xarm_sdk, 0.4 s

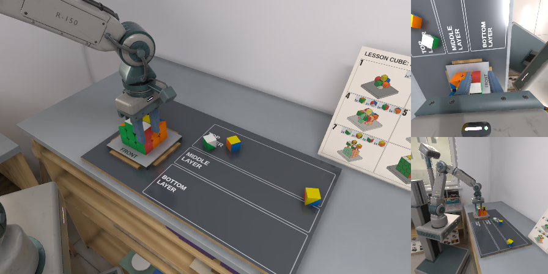R 418 152 895, 1 0 -100, -85 -53 -1, 39. Camera 325 -404 1351, 31 70 -65, 92 -40 1
arm.set_servo_cartesian([417.5, 152.4, 895.1, -179.5, -0.2, -58.2])
arm.set_gripper_position(298)

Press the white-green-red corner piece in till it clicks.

arm.set_servo_cartesian([402.0, 159.3, 895.7, -179.5, -0.3, -58.2])
